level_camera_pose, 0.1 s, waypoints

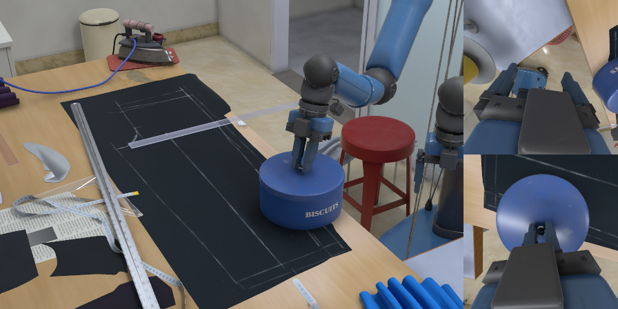R 141 818 1306, -19 95 -24, -78 0 62, 20. L 431 807 1178, 0 100 0, -95 0 31, 94. Camera 934, -1 52 86, 100 3 0
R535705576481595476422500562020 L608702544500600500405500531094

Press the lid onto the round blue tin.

R535706576481595476422500563030 L608702545
